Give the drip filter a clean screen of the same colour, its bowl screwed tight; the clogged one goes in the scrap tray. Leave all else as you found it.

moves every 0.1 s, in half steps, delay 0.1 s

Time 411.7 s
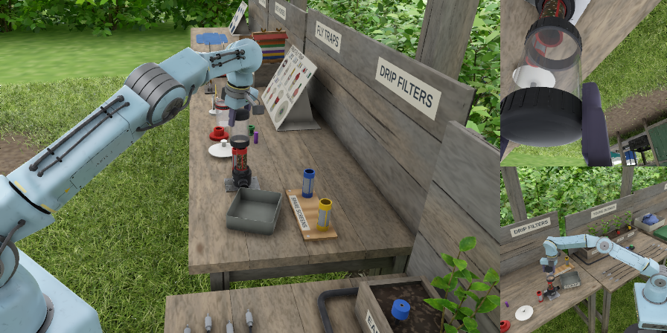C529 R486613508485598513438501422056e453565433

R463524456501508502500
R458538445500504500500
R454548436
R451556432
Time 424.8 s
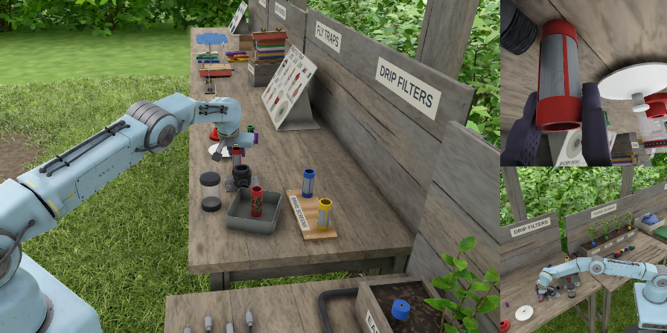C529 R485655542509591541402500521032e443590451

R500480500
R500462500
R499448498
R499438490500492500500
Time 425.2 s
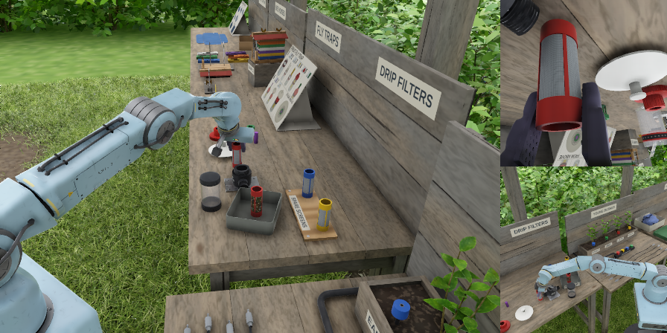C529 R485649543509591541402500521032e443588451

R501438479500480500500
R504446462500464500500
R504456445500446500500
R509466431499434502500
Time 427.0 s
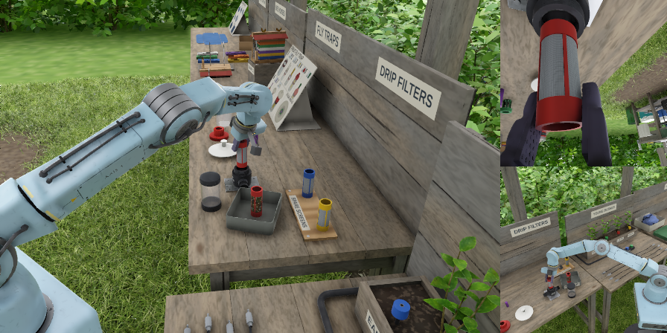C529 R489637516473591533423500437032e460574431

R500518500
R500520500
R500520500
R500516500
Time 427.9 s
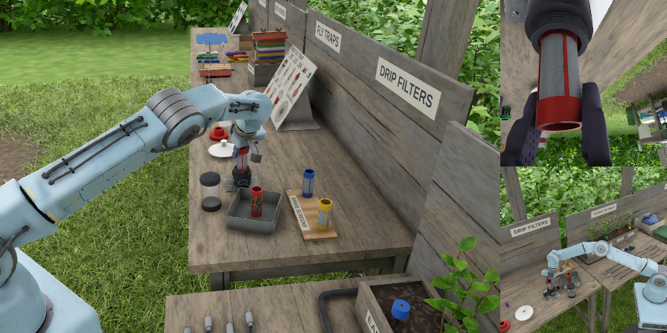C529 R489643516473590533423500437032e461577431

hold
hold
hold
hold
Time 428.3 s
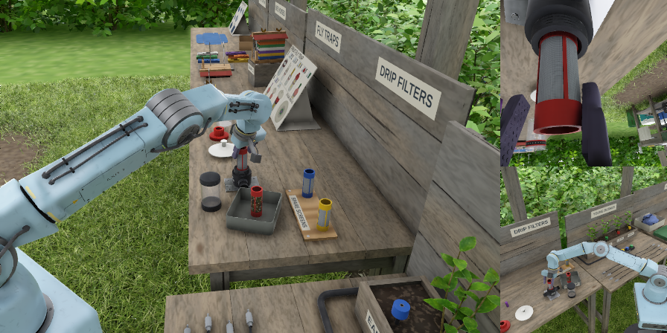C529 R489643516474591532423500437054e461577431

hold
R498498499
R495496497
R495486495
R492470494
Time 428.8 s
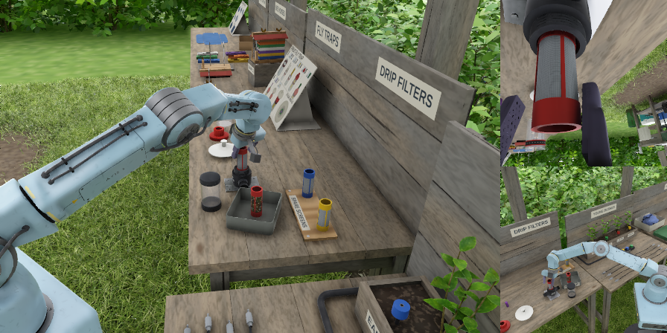C529 R488643515474591532423500437054e461575431

R491458488
R491452482500498500500
R486458464497496497505
R480478441492494494500
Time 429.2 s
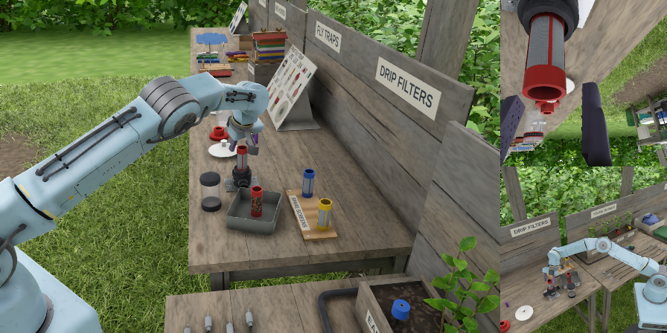C529 R486634513474591532423500436054e460569428

R474498418490492492506e497432441
R470512404490492492500
R466518397489492490504
R464520396489490490500
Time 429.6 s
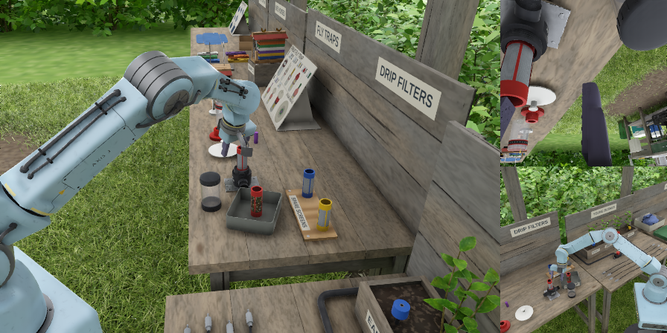C529 R481633496477594525426500432063e459554416

R467520401489490490504
R472520412490492492500
R478518433492494494500
R489514458495496495500
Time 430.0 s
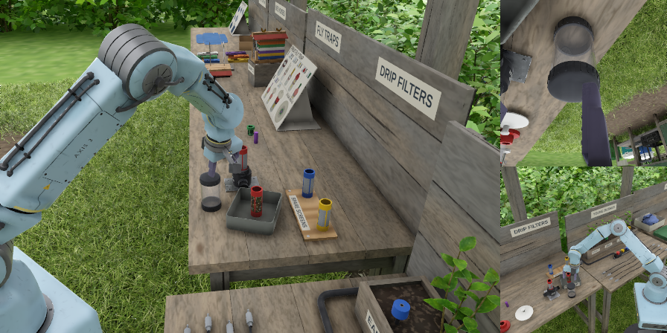C529 R474637475483597517431500428071e454541405

R494508479
hold
hold
hold
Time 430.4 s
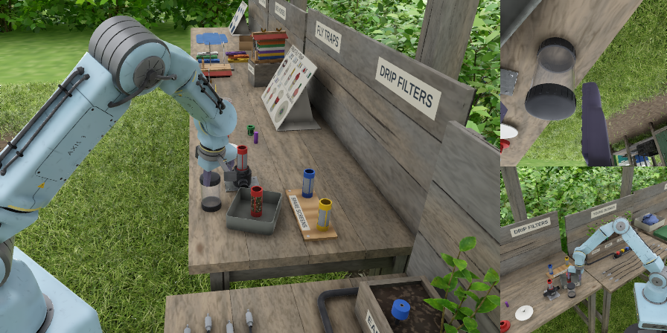C529 R472639469485598514432500426071e453539403

hold
R496504509
R491506519
R482512532
R475520540
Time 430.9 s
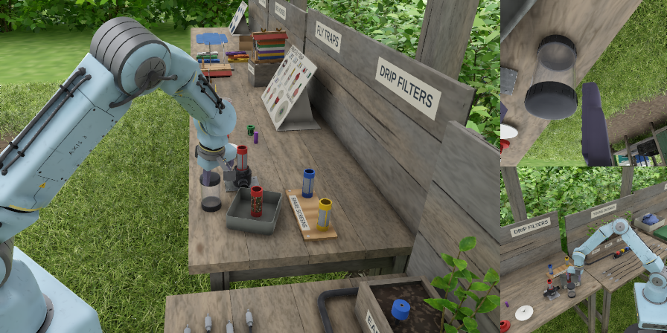C529 R471640472485598514432500427071e453540406

R477532537
R479538530500500500497
R487536520
R496530516500500500495
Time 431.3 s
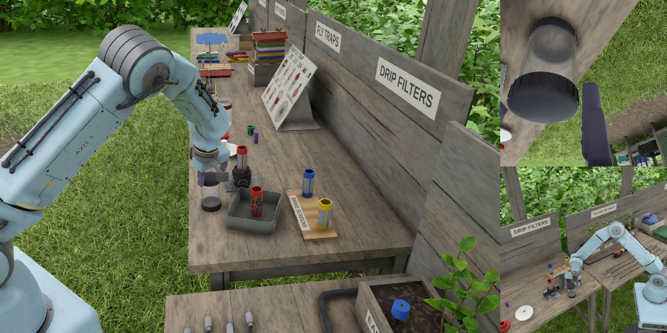C529 R466646479485598514432500426070e453544412

R500522508
R502512506500500500460
R503504503502500499460
R502502501502500499460
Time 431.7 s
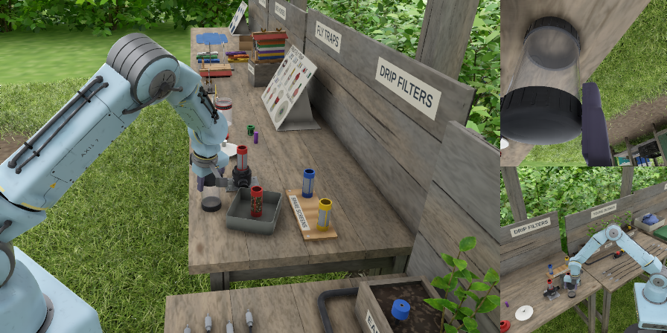C529 R466651481485598514432500426059e454548415

R501502502500500500490
R501502502500500500490
R500502500500500500490
hold
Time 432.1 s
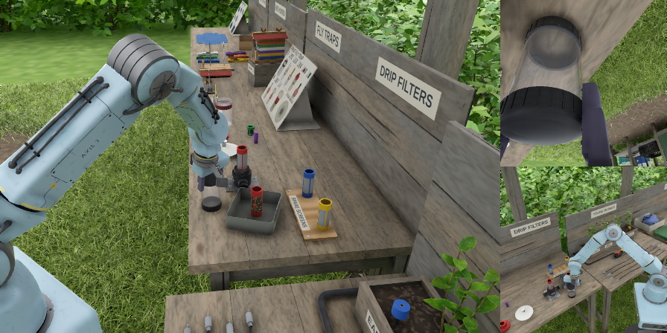C529 R466651481484598514432500426056e454548415

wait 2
R500490500
R500476500
R500454500
R500434500
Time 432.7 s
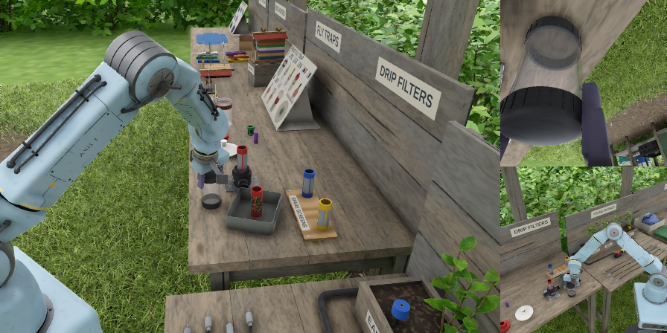C529 R466648481485598514432500426056e453547414

R500418500
R500408500
R501406502
R503410505
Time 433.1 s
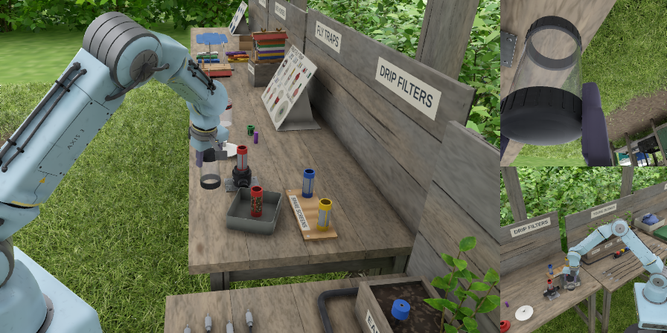C529 R466629481485598514432500426056e448538409

R513424519500502500500
R524442535
R538466556500502500500
R550484571500504500500
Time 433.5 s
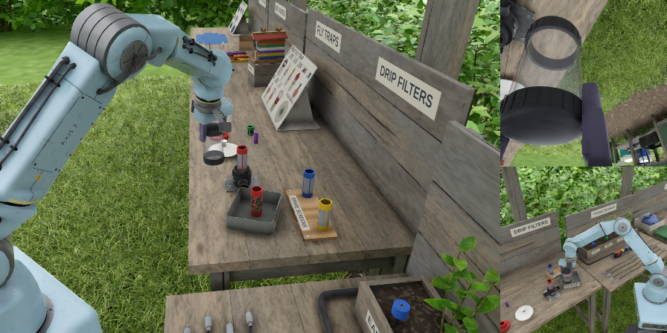C529 R470613487485598514432500427056e445535409

R553496575500506500500
R548500572499506498500
R547502566499504498500
R541504561500504500500
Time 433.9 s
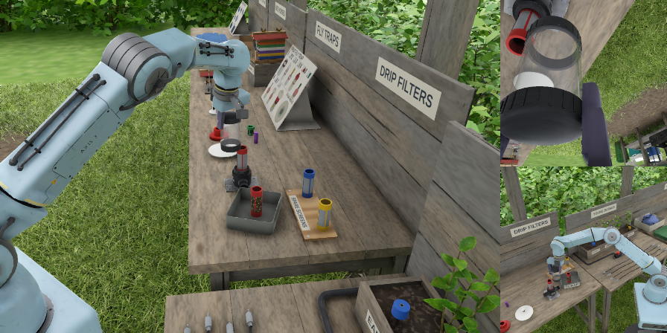C529 R481612503486598514429500430056e449549423

R534504549
R523504531502502499500
R513504517
hold
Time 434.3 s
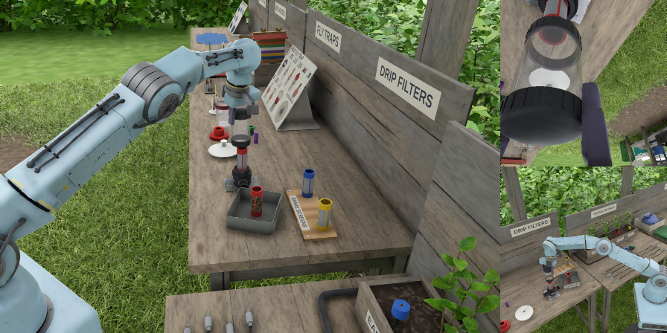C529 R488614512486598515427500431056e450566436

R501500502
hold
hold
R502508499500496500500
R501516498500488500500
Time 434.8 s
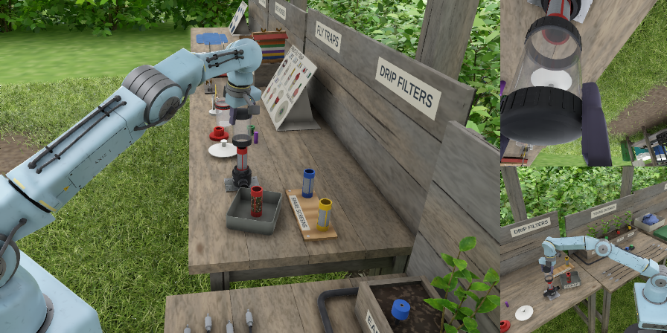C529 R488614512486598515427500431056e450567436

R504532493500470500500
R508546490500454500500
R512558491500444500500
R514562492500438500500
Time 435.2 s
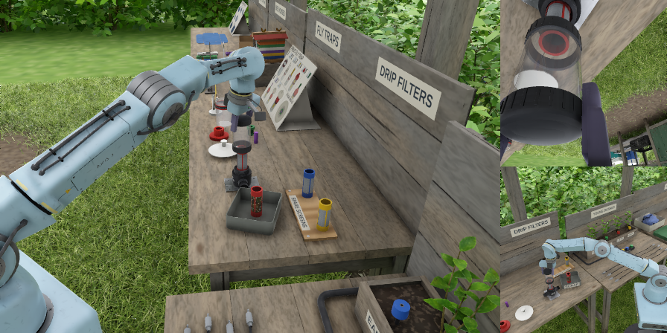C529 R489620511483598512444500417056e452571437

R511554493500446500500
R507544496500460500500
R506532498500476500500
R504524499
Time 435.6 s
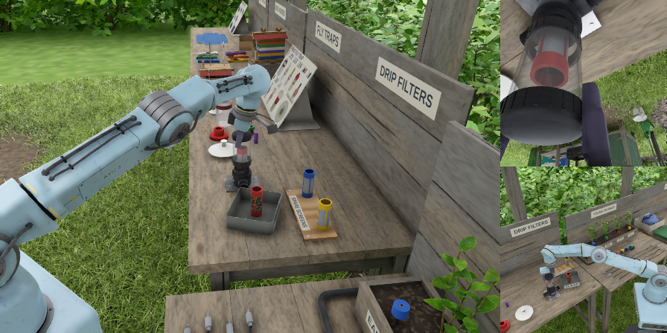C529 R491632509480598504480500402056e454582441

R500514500
R500508500
R498508501500510500500
R497508503500522500500
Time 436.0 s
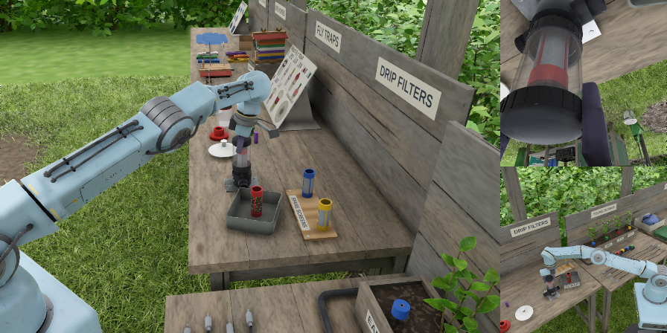C529 R491636509480598504484500401056e454584441

R493508506500540500500
R488508509500558500500
R487508514500574500500e490448484
R486508516500586500500e466442503
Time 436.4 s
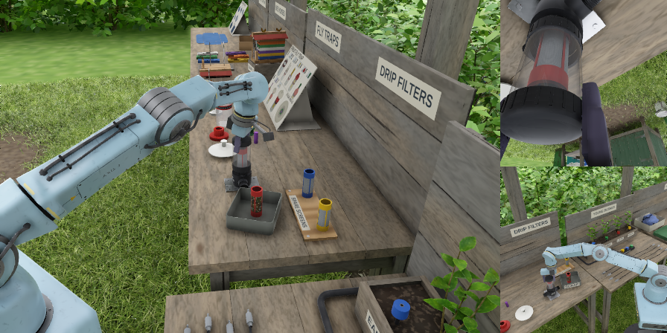C529 R490636510481598509457500410056e455577437

R489508520500592500500e456450514
R494508522500592500500e460464515
R496506522500590500500
R500506523498590501500
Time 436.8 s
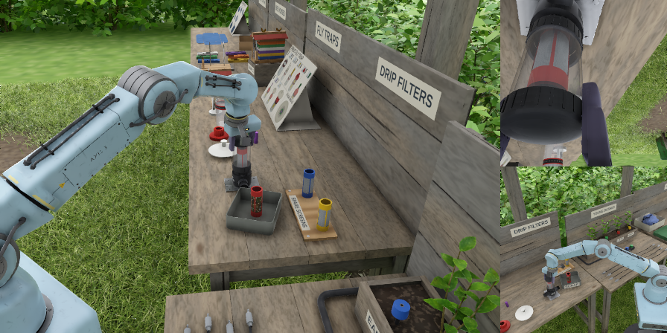C529 R487636514491598519410500455056e447566438

R504506524498592501500
R508504523500592500500
R512502522500594500500
R516500521502596499500
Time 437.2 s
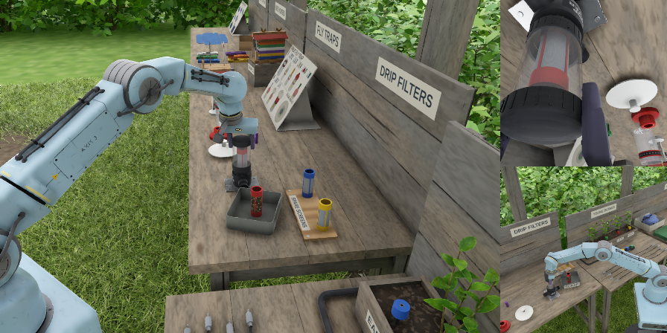C529 R487636519505598520403500522056e439564444

R519500518502600499500
R523498515502602499500
R521496509502588499500
R516494506501566498500
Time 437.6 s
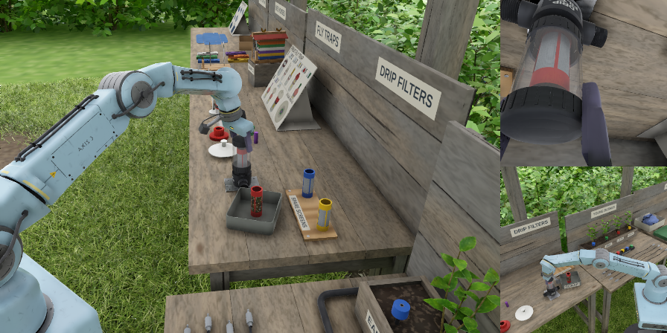C529 R490636522517598511444500583056e434573452

R511494503501540498500
R504494501
hold
hold
